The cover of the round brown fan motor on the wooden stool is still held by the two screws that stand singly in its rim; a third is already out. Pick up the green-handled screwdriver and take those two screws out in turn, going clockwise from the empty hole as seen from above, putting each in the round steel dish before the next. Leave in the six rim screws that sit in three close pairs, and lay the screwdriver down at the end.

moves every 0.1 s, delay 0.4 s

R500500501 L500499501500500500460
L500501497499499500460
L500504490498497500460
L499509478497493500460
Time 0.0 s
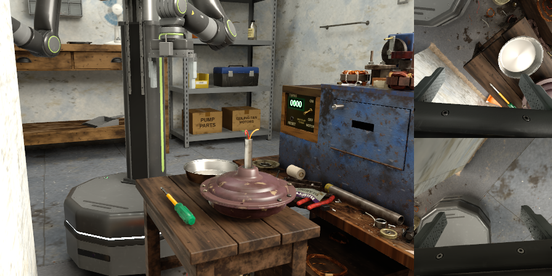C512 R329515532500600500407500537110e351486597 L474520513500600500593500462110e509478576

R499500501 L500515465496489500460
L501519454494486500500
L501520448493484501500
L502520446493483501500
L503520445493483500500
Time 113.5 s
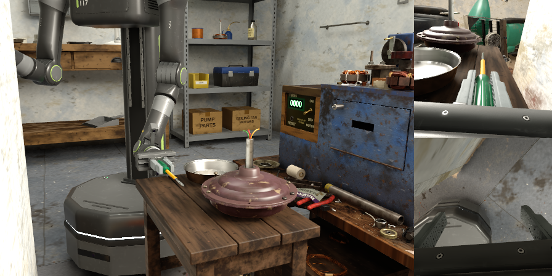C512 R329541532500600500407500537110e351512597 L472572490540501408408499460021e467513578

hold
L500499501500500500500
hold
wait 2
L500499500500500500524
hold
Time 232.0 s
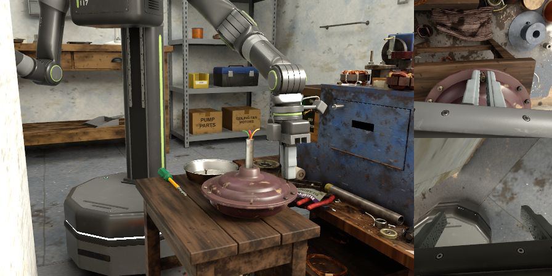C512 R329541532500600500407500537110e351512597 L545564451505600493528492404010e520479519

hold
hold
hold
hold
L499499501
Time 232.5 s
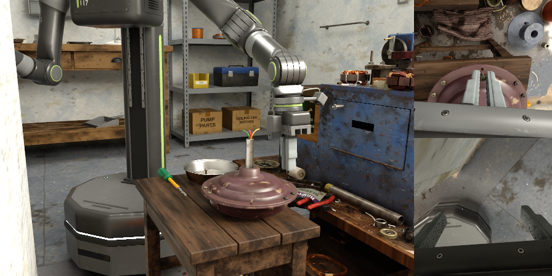C512 R329541532500600500407500537110e351512597 L545560451505600493528492404010e523479521

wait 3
L500495506499500501500
L500491513498500502500
L497488524496500503500
L490486533495499504500
L478490539496499504500
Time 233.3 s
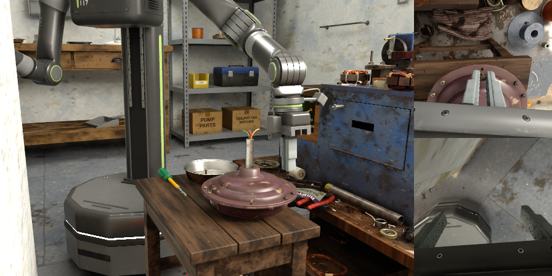C512 R329541532500600500407500537110e351512597 L545560451505600493528492404010e523479521

L467496540498500503500
L460501538
L457505536500500499500
L456509533502500498500
L457511530503501498500
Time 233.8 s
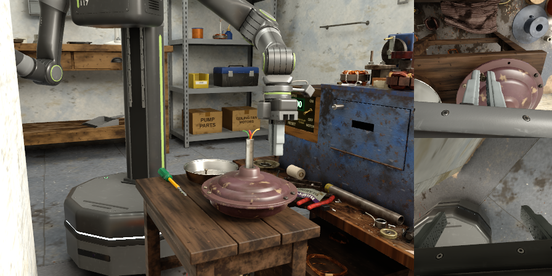C512 R329541532500600500407500537110e351512597 L538555467499599486529487405010e537476542

L460511526504501497500
L465510523504500497500
L475508516503500498500
L485505510
L493502504
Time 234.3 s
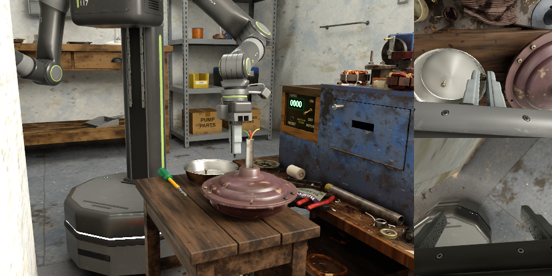C512 R329541532500600500407500537110e351512597 L515560484502599489528488405010e536483558

hold
L500499501
hold
hold
hold
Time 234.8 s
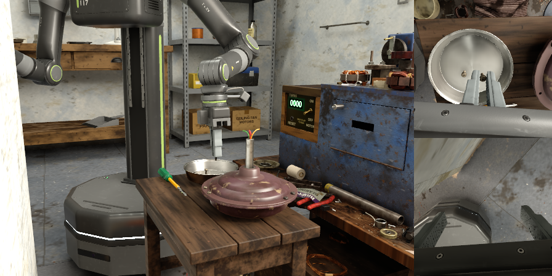C512 R329541532500600500407500537110e351512597 L505563490505600492528491404010e527493562

L500500500
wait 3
L500504500
L500510500
L500515501
L500519501501500499500
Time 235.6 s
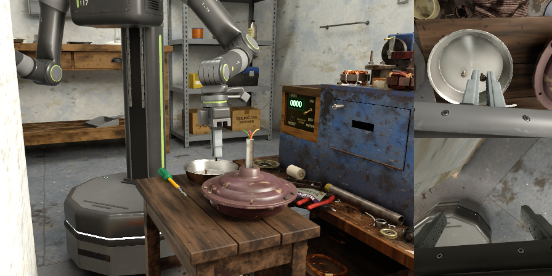C512 R329541532500600500407500537110e351512597 L505563490505600492528491404010e527493562

L500517501
L500512500
L500507500
L499504501
L500502501
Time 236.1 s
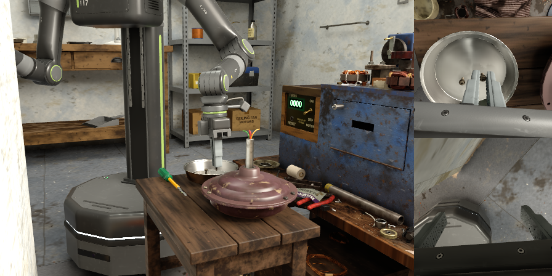C512 R329541532500600500407500537110e351512597 L505571490505600493528492404010e523496562

hold
hold
L499499501
hold
hold
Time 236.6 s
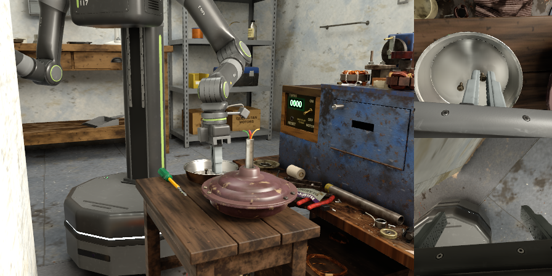C512 R329541532500600500407500537110e351512597 L506574490505600493528492404010e520497561

L500499501500500500517
hold
hold
hold
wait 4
L500493501500500500520
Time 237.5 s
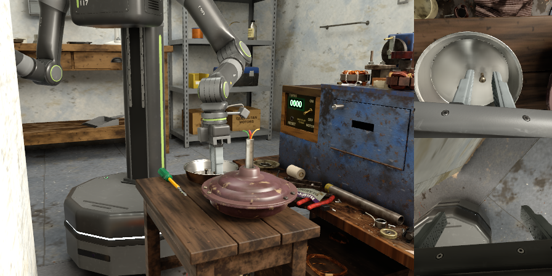C512 R329541532500600500407500537110e351512597 L505574490505600493528492404027e521497561

L499484501
L497471501500501501500
L492464502501506502500
L474476506504522505500
L455493510507537508500
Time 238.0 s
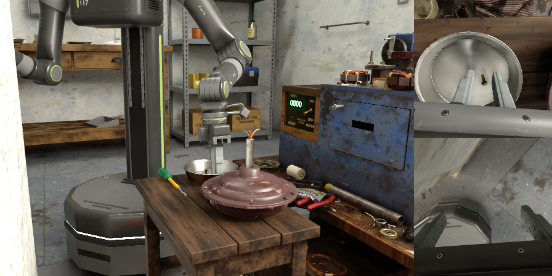C512 R329541532500600500407500537110e351512597 L506573490505600493528492404027e521497562

L447502512507544509500
L449504512507545510500
L454507512508545510500
L460510510507545510500
L472513507506542509500
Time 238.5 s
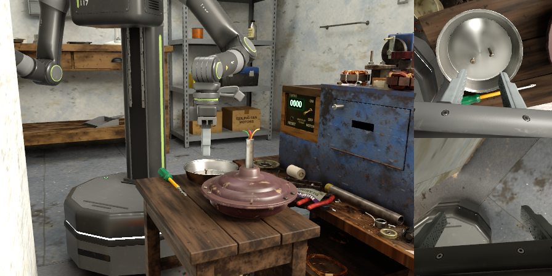C512 R329541532500600500407500537110e351512597 L494561492497600499497499400047e523496561

L484516504505537508500
L493514502504527506500
L498509501502517503500
L500504501500508501500
L500501501
